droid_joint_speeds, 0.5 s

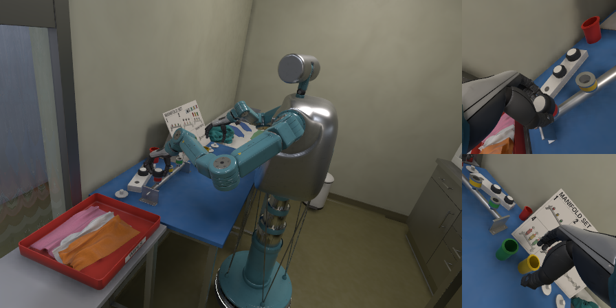R joints 46 34 -54 129 25 -95 56, 433 -114 168, 5 1 -100, 98 17 5, 75, tips 15 2 124, 21 92 125, 4 92 125. L joints 49 56 -53 105 38 -67 50, 529 310 117, 1 1 -100, -100 -8 -1, 41, tips 17 -16 124, 21 -73 125, 4 -72 125. Torso joints 382. Base. Camera 3 1214 724, 22 -88 -41, -93 -31 17

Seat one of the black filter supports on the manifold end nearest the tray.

[0.00, 0.00, 0.00, 0.00, 0.00, 0.00, 0.00, 0.22, 0.000, 0.000, 0.000, 0.000, 0.000, 0.000, 0.000, 0.000, 0.000, -0.02, -0.01, -0.01, -0.02, -0.02, 0.03, 0.00, 0.72, 0.000, 0.000, 0.000, 0.000, 0.000, 0.000, 0.000, 0.000, 0.000, 0.000, 0.000, 0.000, 0.000]
